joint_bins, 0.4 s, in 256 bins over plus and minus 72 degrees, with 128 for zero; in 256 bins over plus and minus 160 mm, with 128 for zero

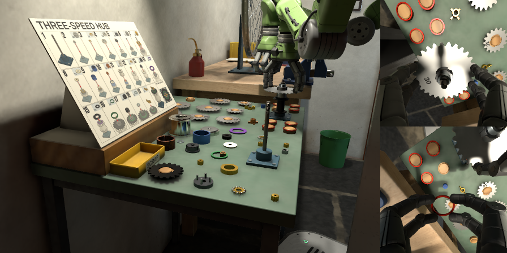R joints -20 -38 68 83 121 146 57, 370 -94 935, 0 0 -100, 10 99 0, 22, tips 19 -21 129, 18 18 129, -18 16 129, -18 -18 129. L joints -48 -41 56 97 121 147 -13, 255 -1 916, 0 0 -100, 100 -3 0, 97, tips 19 57 148, 18 -56 148, -18 -57 148, -18 58 148. Torso joints 780. Base. Camera -244 1046 1111, 64 -71 -30, -74 -67 1

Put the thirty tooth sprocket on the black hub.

128 128 128 128 128 128 128 14 128 128 128 128 128 128 128 128 128 128 128 128 128 130 123 129 131 124 132 167 128 128 128 128 128 128 128 128 128 128 128 128 128 128 128 128
